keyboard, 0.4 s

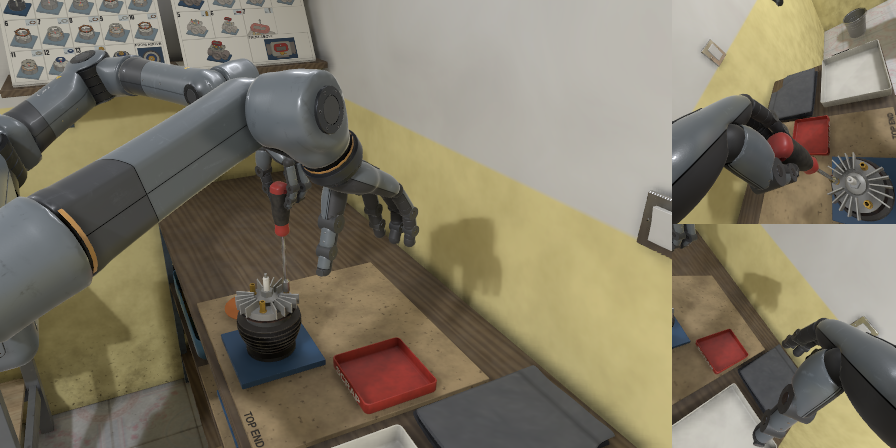R 22 319 604, 0 100 1, 68 0 74, 96, tips 17 -13 122, 29 106 123, 6 107 125, -18 107 121. L -105 388 931, -1 100 1, -84 -1 55, 22, tips 16 -28 123, 25 -68 125, 6 -64 123, -13 -40 64. Base. Camera 738, -1 43 90, 100 2 0

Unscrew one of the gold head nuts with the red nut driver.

L> q43 x15 thumb 0 -1 1 index 0 2 0 middle 0 1 0 ring 0 0 -4
